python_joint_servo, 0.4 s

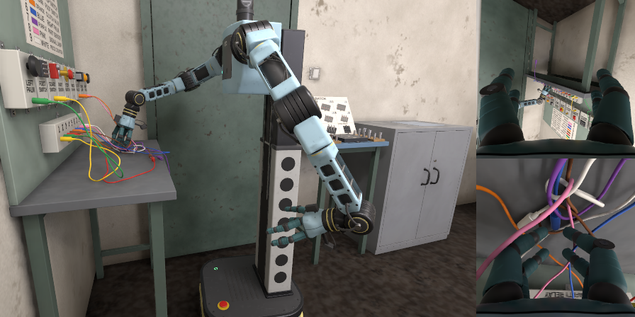R joints 58 51 -79 88 65 -52 -76, 565 -232 862, 35 18 -92, -45 89 0, 20, tips 19 -18 131, 19 18 131, -19 18 131, -19 -18 131. L joints -13 50 -118 43 67 98 -97, 3 365 724, 64 -67 -39, 68 72 -12, 112, tips 19 66 131, 19 -66 131, -19 -66 131, -19 66 131. Torso joints 760. Base. Camera 290 1053 1101, -20 -95 -24, -98 20 2
right.servo_j([1.018, 0.883, -1.384, 1.532, 1.134, -0.915, -1.334])
right.gripper.move(0.020)
right.move_thumb(0.019, -0.018, 0.131)
right.move_index(0.019, 0.018, 0.131)
right.move_middle(-0.019, 0.018, 0.131)
right.move_ring(-0.019, -0.018, 0.131)
left.servo_j([-0.236, 0.876, -2.057, 0.746, 1.162, 1.703, -1.697])
left.gripper.move(0.112)
left.move_thumb(0.019, 0.066, 0.131)
left.move_index(0.019, -0.066, 0.131)
left.move_middle(-0.019, -0.066, 0.131)
left.move_ring(-0.019, 0.066, 0.131)
torso.move(0.760)
base.move(0.000, 0.000, 0.000)

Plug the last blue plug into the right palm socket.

right.servo_j([0.973, 0.910, -1.391, 1.557, 1.087, -0.841, -1.310])
right.move_middle(-0.019, 0.018, 0.132)
left.servo_j([-0.235, 0.877, -2.057, 0.747, 1.162, 1.702, -1.698])
